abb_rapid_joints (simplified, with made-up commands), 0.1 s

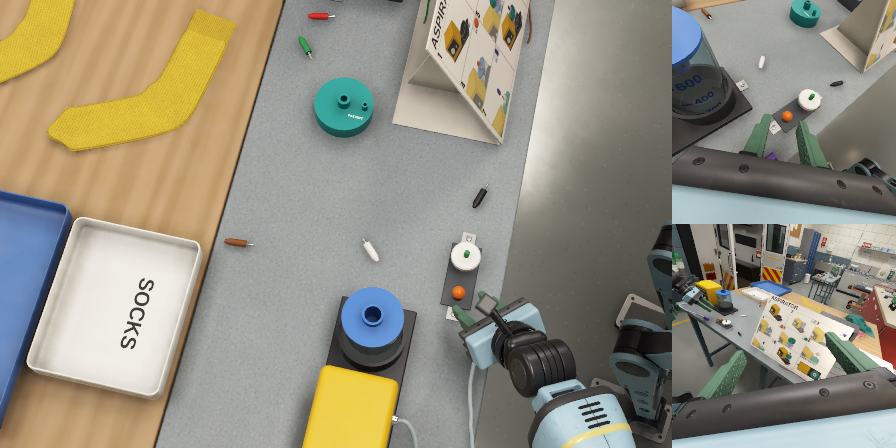R joints 31 51 65 143 -66 88 -20, 308 -340 374, 72 63 -29, 69 -61 39, 110. L joints 76 98 -72 138 -117 26 18, 407 322 93, 58 -42 -70, -58 -82 1, 36. Torso joints 397. Base. Camera 381 831 1638, 16 -33 -93, -90 -43 -1
T_ROB_R: MoveAbsJ [31.0,50.6,65.4,143.1,-65.7,87.9,-19.6], v10, fine, tool0;
T_ROB_R: g_MoveTo 110.0;
T_ROB_L: MoveAbsJ [75.5,98.0,-71.6,138.2,-117.3,25.6,18.1], v10, fine, tool0;
T_ROB_L: g_MoveTo 35.8;
Set_torso [396.8];
Set_base [0.0,0.0,0.0];

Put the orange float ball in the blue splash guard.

T_ROB_L: MoveAbsJ [73.5,97.7,-72.2,137.1,-114.1,22.7,10.8], v100, fine, tool0;
Set_base [-0.2,-0.2,0.0];
